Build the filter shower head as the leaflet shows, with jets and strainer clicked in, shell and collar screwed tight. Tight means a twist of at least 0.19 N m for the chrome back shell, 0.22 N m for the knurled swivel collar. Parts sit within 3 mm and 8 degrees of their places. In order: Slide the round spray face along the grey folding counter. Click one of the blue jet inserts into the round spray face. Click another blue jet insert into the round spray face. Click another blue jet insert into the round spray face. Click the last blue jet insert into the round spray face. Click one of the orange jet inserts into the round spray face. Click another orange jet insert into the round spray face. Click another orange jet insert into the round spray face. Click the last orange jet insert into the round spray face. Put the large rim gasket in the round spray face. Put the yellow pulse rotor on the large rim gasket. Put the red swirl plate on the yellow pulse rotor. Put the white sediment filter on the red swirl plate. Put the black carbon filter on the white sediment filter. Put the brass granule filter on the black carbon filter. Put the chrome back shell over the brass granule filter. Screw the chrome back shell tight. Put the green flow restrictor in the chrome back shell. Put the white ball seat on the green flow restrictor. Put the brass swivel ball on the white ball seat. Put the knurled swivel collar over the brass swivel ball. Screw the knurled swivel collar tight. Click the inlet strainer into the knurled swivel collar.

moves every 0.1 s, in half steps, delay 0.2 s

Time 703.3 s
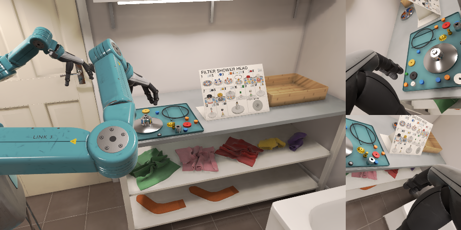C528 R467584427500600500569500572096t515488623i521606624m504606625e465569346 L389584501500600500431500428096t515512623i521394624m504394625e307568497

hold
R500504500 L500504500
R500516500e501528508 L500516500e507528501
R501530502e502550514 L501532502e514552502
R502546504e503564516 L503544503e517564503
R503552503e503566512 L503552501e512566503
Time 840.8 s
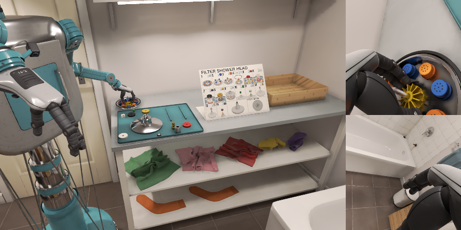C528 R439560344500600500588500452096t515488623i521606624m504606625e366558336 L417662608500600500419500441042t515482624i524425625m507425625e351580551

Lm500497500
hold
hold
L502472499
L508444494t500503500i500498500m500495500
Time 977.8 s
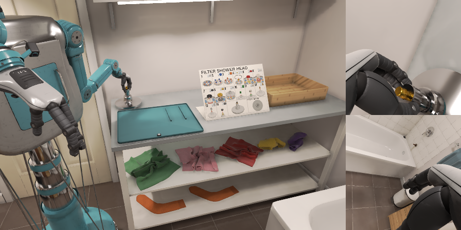C528 R439560344500600500588500452096t515488623i521606624m504606625e366558336 L418639608500600501453501411026t516473624i524432625m507432625e375606524

L502504499497608499500e475446586
L500504500499608498500t501474490m499514495
L500504500499594498500
L502504499499568498500
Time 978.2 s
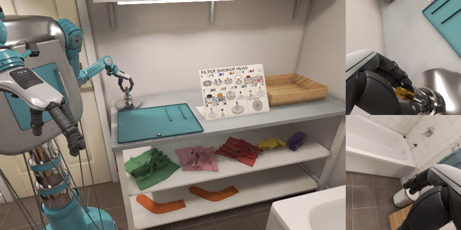C528 R439560344500600500588500452096t515488623i521606624m504606625e366558336 L417639608500600501408500461026t516473624i524432625m507432625e362595541

L502502499498538501500
L501502497498516501500
hold
hold
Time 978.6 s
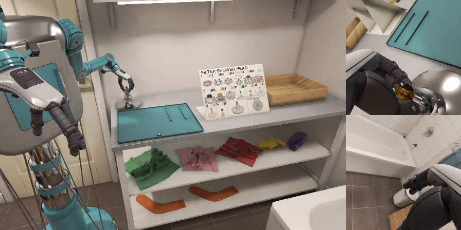C528 R439560344500600500588500452096t515488623i521606624m504606625e366558336 L417639608501600500402501520026t516473624i524432625m506433625e365587553

Lt501479494i499510498m500510497
Lt500493498i500503499m500503499
Lt500501500i500499500m500499500
Lt500501500i500499500m500499500
Lt500501500i500498500m500498500
L500502500t500501500i500497500m500498500
Lt501503500i500496500m500496500
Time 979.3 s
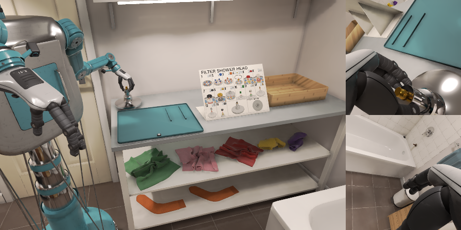C528 R439560344500600500588500452096t515488623i521606624m504606625e366558336 L418639608501600500402501522030t515476624i524431625m506431625e366587553

Lt501504500i500498500
hold
Lt500502500i500499500
L500500500500492500500m501500500
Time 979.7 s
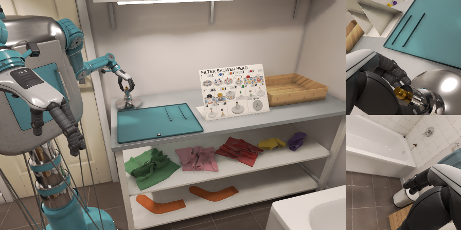C528 R439560344500600500588500452096t515488623i521606624m504606625e366558336 L417639608501600499402501522036t516478624i524427625m506427625e366587553

L500498500501456502500
L499498498501416502500e474548428
L499496498500396500500
L501498497502392499500e504556411
